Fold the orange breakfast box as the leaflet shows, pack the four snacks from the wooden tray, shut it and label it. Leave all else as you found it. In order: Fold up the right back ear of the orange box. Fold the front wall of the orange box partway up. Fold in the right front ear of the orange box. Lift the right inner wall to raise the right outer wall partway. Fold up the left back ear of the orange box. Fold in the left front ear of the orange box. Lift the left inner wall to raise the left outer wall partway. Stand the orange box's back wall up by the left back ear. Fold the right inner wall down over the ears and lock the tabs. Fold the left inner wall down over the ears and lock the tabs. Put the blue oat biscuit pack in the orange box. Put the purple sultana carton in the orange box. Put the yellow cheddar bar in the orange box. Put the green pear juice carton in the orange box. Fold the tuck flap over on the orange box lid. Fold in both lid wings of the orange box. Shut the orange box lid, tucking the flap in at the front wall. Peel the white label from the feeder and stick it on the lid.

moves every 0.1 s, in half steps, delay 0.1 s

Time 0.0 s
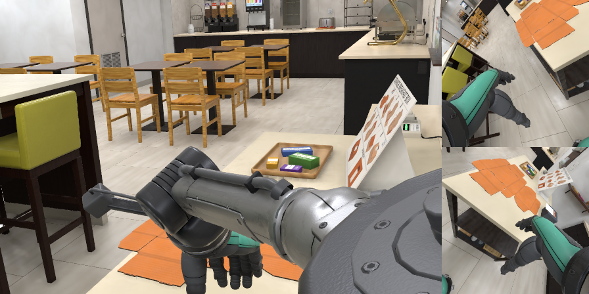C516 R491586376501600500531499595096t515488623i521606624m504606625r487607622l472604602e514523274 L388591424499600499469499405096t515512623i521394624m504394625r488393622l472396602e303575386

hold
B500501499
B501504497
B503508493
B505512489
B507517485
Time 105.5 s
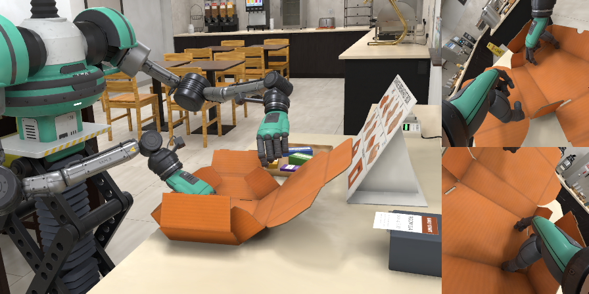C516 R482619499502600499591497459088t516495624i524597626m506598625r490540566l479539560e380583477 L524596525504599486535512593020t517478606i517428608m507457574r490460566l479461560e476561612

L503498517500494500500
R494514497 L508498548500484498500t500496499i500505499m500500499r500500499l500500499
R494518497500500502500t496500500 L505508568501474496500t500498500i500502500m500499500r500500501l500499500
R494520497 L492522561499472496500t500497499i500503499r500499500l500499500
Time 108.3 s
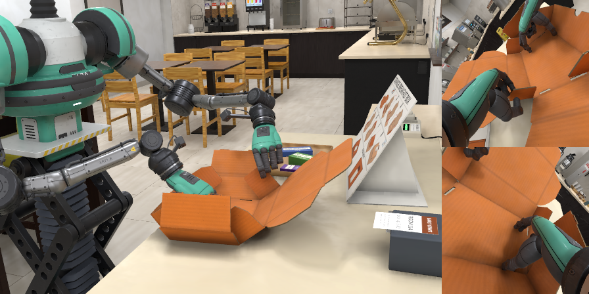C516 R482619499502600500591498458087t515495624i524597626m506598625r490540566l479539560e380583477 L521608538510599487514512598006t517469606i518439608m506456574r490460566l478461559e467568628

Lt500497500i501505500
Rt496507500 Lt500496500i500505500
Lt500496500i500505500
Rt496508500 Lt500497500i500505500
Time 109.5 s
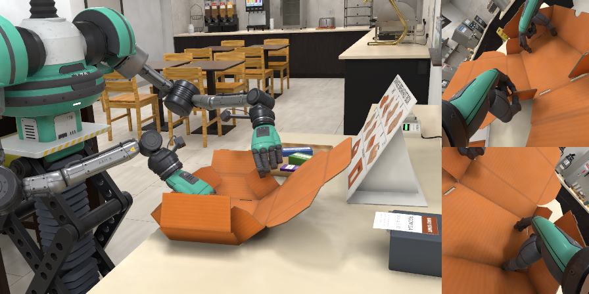C516 R482619499503600499591497458087t515495624i524597626m507598625r490540566l479539560e380583477 L521607537510599486515512598000t517463606i519448608m506456570r490460562l479461556e467568627

L500500486t503482489m500500497r500500497l500500498
Rt496510502 L501500484m500500497l500500498
L500500486m500500497r500499497l500499498
L500500488500500500500
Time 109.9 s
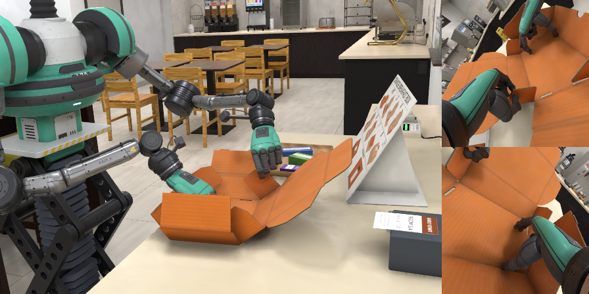C516 R482619499503600499591497458087t515495624i524597626m506598625r490540566l479539560e380583477 L521607535510599487514512598000t517462606i519448608m507456567r490460559l479461553e467568626

Rt496511501 L493500493502502498500m500500497l500499499
L486500498503504494500m500499498r499499499l500499499
L479502503503506494500
L475502504501506494500
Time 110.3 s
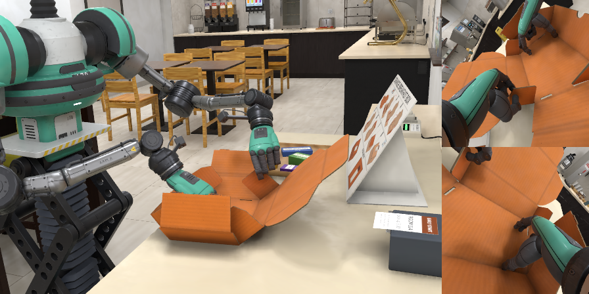C516 R482619499502600499591498458087t515495624i524597626m506597625r490540566l479539560e380583477 L519607535513598488516510598000t517462606i519448609m507456563r490459557l478459552e466568627

Rt496512501 L473506504501504494500m500499499r500499499l500499499
L471508505501502494500
L469512505
L471514505
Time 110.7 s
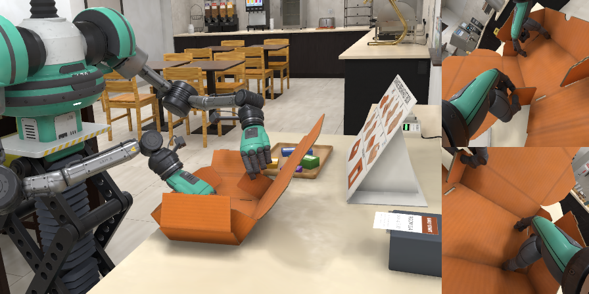C516 R482619499502600499591498458087t515495624i524597626m506598625r490540566l479539560e380583477 L514608536517598488518509598000t517462605i519448609m507455563r490458556l478458551e463569632

L473516504
Rt497513501 L475518504
L477518504
L481516503t504483490i505519484r500499500
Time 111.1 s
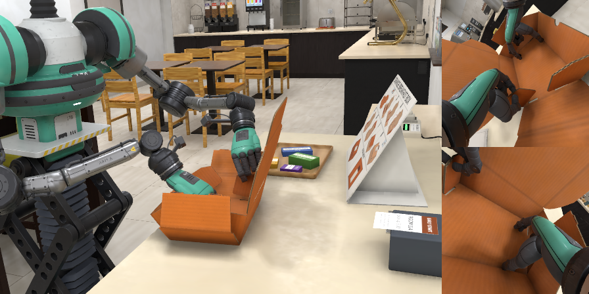C516 R482619499502600500591498458087t515495624i524597626m506598625r490540566l479539560e380583477 L509610538517598488518509598000t517462605i519448609m507455562r490458556l478458551e461570635

Rm502497502 L490512500
Rm502496502
hold
Rt497514501
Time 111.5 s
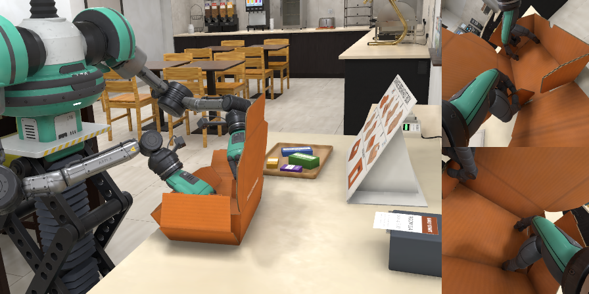C516 R482619499503600499591497458087t515495624i524597626m506598625r490540566l479539560e380583477 L507611538517598488518509598000t517462605i519448609m507455562r490457556l478458551e460570636

hold
R497524495500498502500m502496501
R497520495
R497514495500498500500 L499506496
R497508495498498498500t497514502m501496501e493496491 L501506494500504500500
R497506495 L506506491500506500500
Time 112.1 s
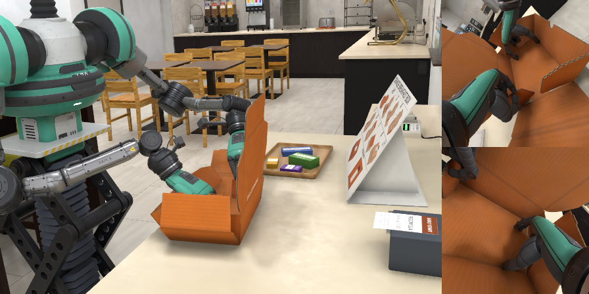C516 R481619499503600499591497459086t515497624i524597626m508597626r490540566l479539560e379583477 L507611538517598488518509598000t517462605i519448609m507455562r490457556l478458551e460570636

R499504494 L511506486502510500500
R501506494498500498500m499502499 L514508480502514502500
Rt498507500m498503499 L516508478502516502500
Rt500505500 L516508478500516502500t503483492i505519483
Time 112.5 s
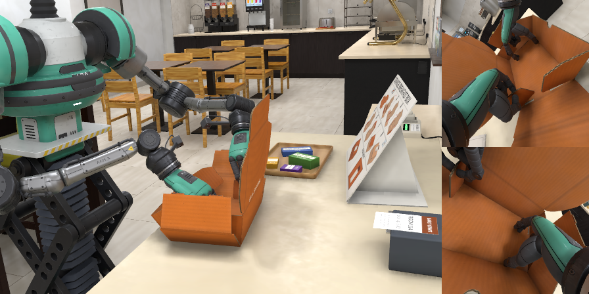C516 R481619499504600499591496459078t512503625i524597626m507595626r490540566l479539560e379582476 L509611535516598487525509596000t518462605i519448609m507455562r490457556l478458551e463570631

Rt500503500 L516508478500516500500
R501504496t501500500 L514508480500514500500
R501498496t502498500 L509508483502512500500
R503484496t503496500 L506508489502508502500
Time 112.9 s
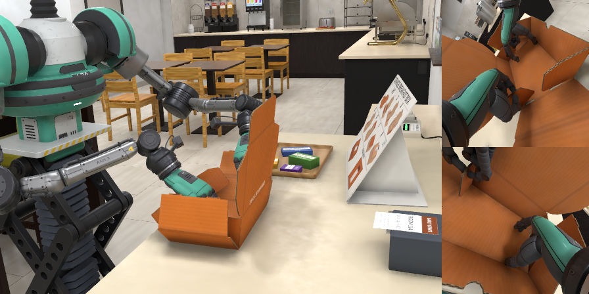C516 R481619499504600499591496459078t512505625i524597626m506597625r490540566l479539560e379582476 L512610531515598485534509594000t518462605i519448609m507455562r490457556l478458551e466569625

R505460495t502495500
R506434489500502500500t501494499 L500508498
R505412483500504502500 L500510500500502500500
R503396472501506504500
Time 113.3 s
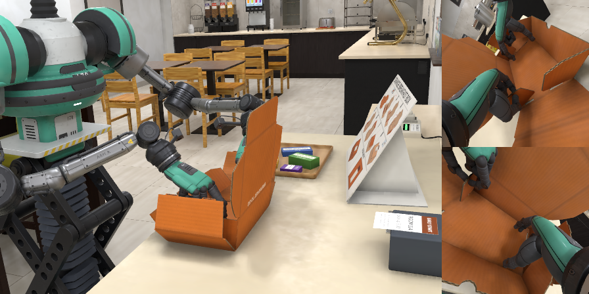C516 R482609497504600498591496458084t515499625i524597626m506597625r490540566l479539560e382581474 L512610530514598485536509593000t518462605i519448609m507455562r490457556l478458551e467569624

R500384465501506506500t500498500e542474477
R497378459503508507500
R497374457501508506500
R495380457503508507500
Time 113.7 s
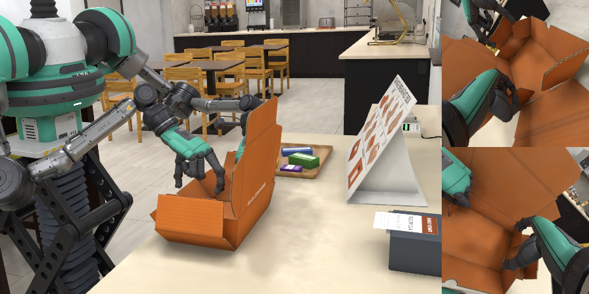C516 R481586490501600500589499453086t514496624i524597626m506597625r490540566l479539560e391575470 L512610530515598485536509593000t518462605i519448608m507455562r490457556l478458551e467569624

R493390456501504506500
R486432451500498502500
R475488443499486494500
R460546434498476488500
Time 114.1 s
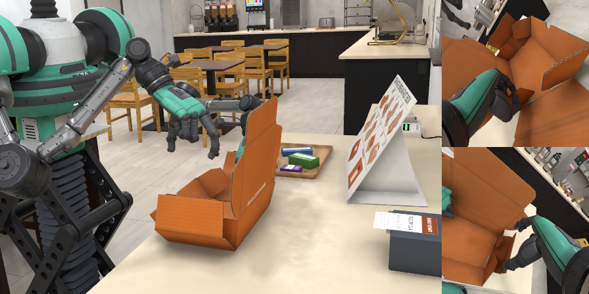C516 R479567482499600500588501453086t515496625i524597626m506597625r490540566l479539560e393571466 L512610530515598485536509593000t518462605i519448608m507455562r490457556l478458551e467569624

R451580429497470481500 Lt503484492i505519482
R449598429495466479500
R449604429495466479500
R448600434495470479500 L500508500
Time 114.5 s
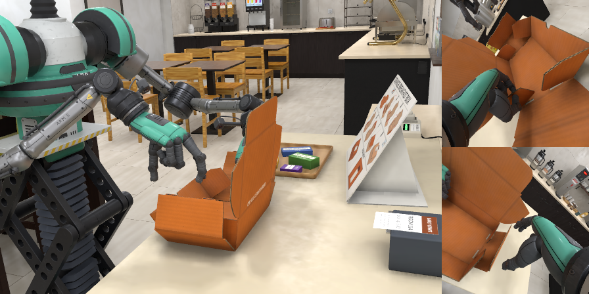C516 R470583468511599499596489473086t515496625i524597626m506597625r490540566l479539560e361573461 L512611530515598485536509593000t518462605i519448608m507455562r490457556l478458551e467569624

R444590446495476479500
R437564477494494477500
R428528518492522476500
R429508547492540474500
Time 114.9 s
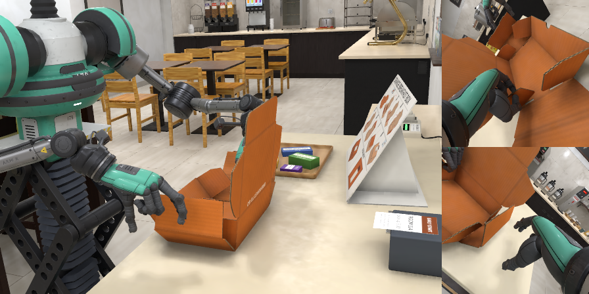C516 R459598460527596496595473485086t514496625i524597626m506597625r490540566l479539560e336570467 L512611530515598485536509593000t518462605i519448608m507455562r490457556l478458551e467569624

R440512553490544474500
R459532540490536476500
R478552525491522478500
R492552511493510483500
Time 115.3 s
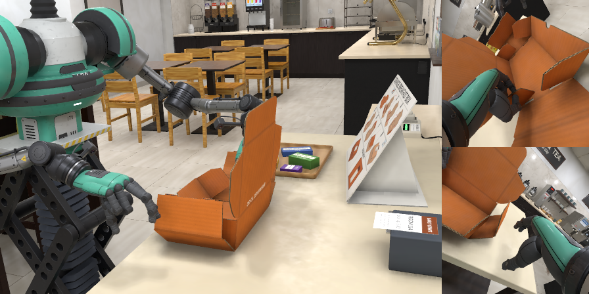C516 R448602468540590482582456464086t515496625i524597626m506597625r490540566l479539560e324577498 L512611530515598485536509593000t518462605i519448608m507455562r490457556l478458551e467569624

R499530504
R502508500
hold
hold
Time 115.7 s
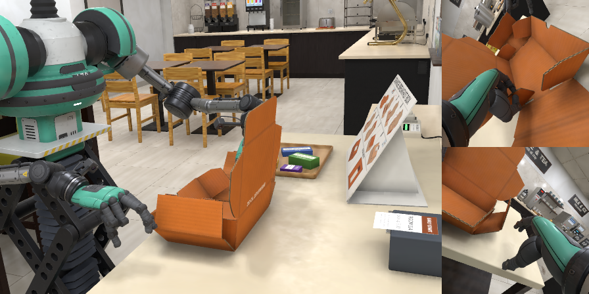C516 R448607469545587479579450464086t515496625i524597626m506597625r490540566l479539560e323578504 L512611530515598485536509593000t518462605i519448608m507455562r490457556l478458551e467569624

R513504506508496515500 L500512502
R525508510513492529500 L498516502t503484493i505520481
R528506513513490531500 L496520501
R524506516510492522500 L498522502
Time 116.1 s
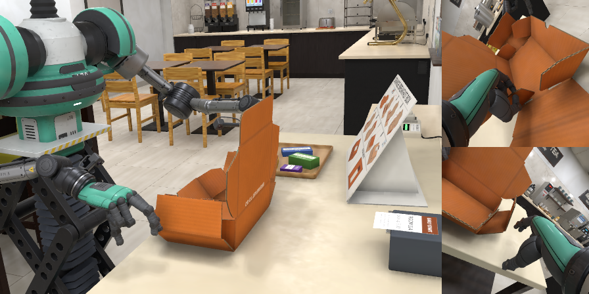C516 R451609471533593486586464464086t515496625i524597626m506597625r490540566l479539560e329580493 L512611530515598485536509593000t519463606i519449608m507455562r490457556l478458551e466569624

R518500523505498509500 L497524504
R515494529499502496500 L497520504t502482491i505518483
R514492537496506489500 L497520504
R516494537494510487500 L497520504
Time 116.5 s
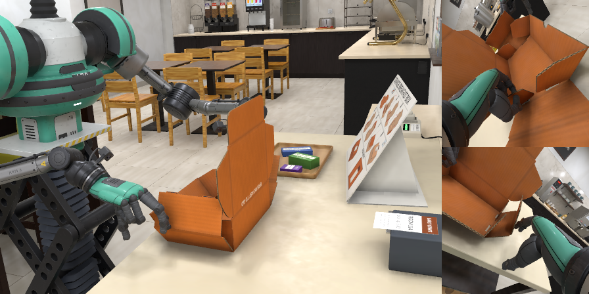C516 R454608476532594486586465463087t515496625i523598625m506597625r490540566l479539560e333583497 L511613530515598485537509593000t519463606i519449607m507455562r490457556l478458551e466570624

R514496535494512489500
R513498531495512491500
R509498520497508495500
hold
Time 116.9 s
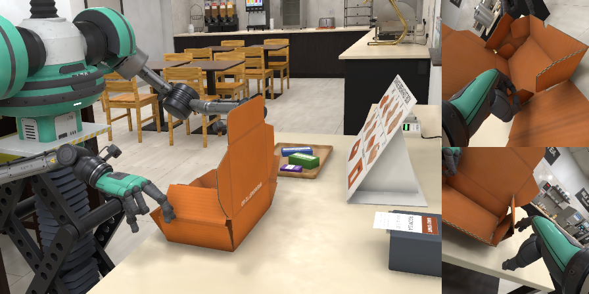C516 R456607482537591480580458458087t515496625i523599625m506597625r490540566l479539560e334585510 L511613530515598485537509593000t519463606i519449607m507455562r490457556l478458551e466570624

Ri502498500
R502502498502500500500
Ri502497500
hold
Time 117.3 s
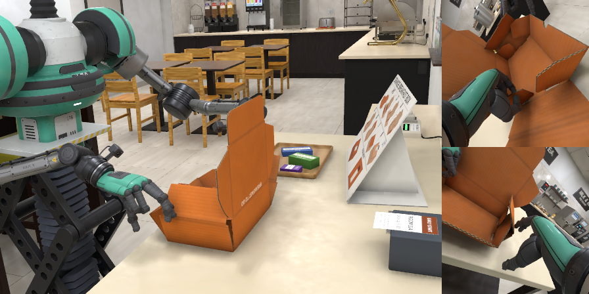C516 R456607482538591481580458458087t515496625i524598625m506597625r490540566l479539560e334585510 L511613530515598485537509593000t519463606i519449607m507455562r490457556l478458551e466570624

R504502503500508502500e508504512
R507502509500520502500i500497501e521508534
R510502516500532502500e532512550
R513502520500540502500i500497501e541512547 Li505518484
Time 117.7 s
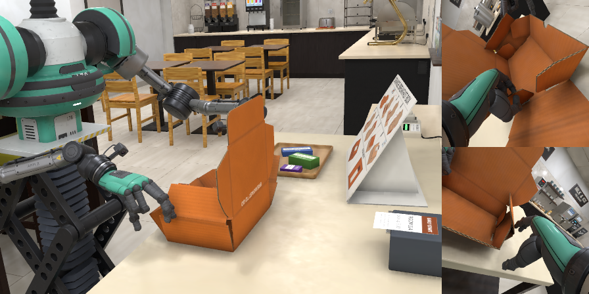C516 R457607484535591476575458448087t514496625i524598625m506597625r490540566l479539560e338586516 L511613530515598485537509593000t519463606i519449607m507455562r490457556l478458551e466570624

R513502520500546502500e549514535
R512500522500546500500e553514521
R513498520504542503500e557516510
R516494515507534505500e562516502
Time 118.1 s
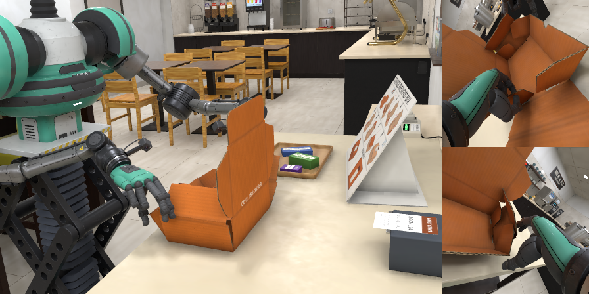C516 R458607487526591468556459428087t515496625i524598625m506597625r490540566l479539560e348589521 L511613530515598485537509593000t519463606i519449607m507455562r490457556l478458551e466570624

R521492506512522510500e564516491
R529490495516506513500e565514474
R537486488520494514500e562512460
R541486485518488513500t501501500e559508449
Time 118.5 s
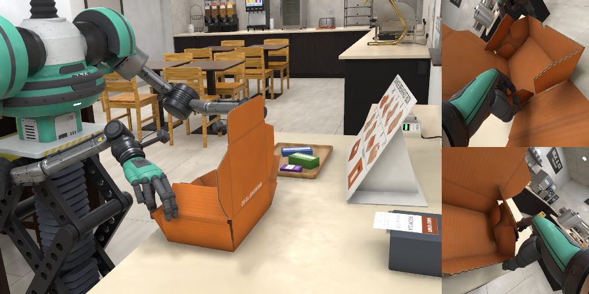C516 R463605487516595475552470420086t514496624i523595626m506597625r490540566l479539560e360591517 L511613530515598485537509593000t519463606i519449607m507455562r490457556l478458551e466570624

R541488487512484510500e547504447
R536492490505480505500t502501500i501500500e531500450
R527496496502484500500t502501500i501501500e514500464
hold
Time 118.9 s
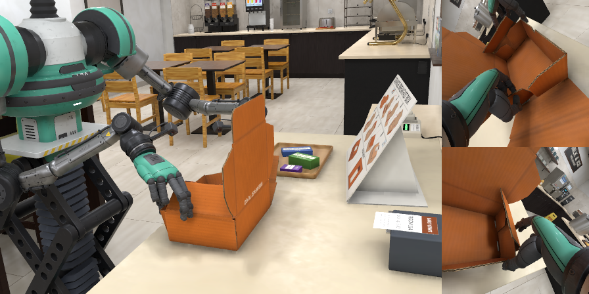C516 R469604485514597482562477425086t514496624i523595626m506597625r490540566l479539560e367592507 L512613530515598485536509593000t519463606i519449607m507455562r490457556l478458551e466570624

R508500501i502501500
Rt502501500i502501500
hold
R504500503i503501500
R505500505502506500500i503501500e511500494
